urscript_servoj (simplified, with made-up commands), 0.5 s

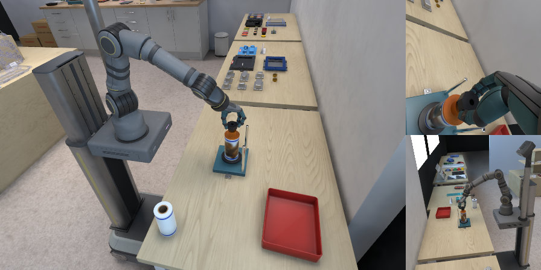R joints 33 12 23 108 34 39 -68, 503 -10 192, 0 0 -100, 83 56 0, 33, tips 13 17 104, 17 62 105, 4 63 105. Torso joints 579. Base. Camera 590 -702 708, -22 75 -63, 97 23 -6
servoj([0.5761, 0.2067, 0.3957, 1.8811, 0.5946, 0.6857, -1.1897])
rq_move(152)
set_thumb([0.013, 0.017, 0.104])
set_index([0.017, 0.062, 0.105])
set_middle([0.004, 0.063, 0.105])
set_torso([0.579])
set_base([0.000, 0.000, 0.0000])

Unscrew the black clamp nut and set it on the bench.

servoj([0.6620, 0.2997, 0.4722, 1.7701, 0.5772, 0.8596, -1.4078])
rq_move(198)
set_thumb([0.016, 0.049, 0.093])
set_index([0.017, 0.041, 0.099])
set_middle([0.004, 0.051, 0.102])
set_base([0.000, 0.000, 0.0001])
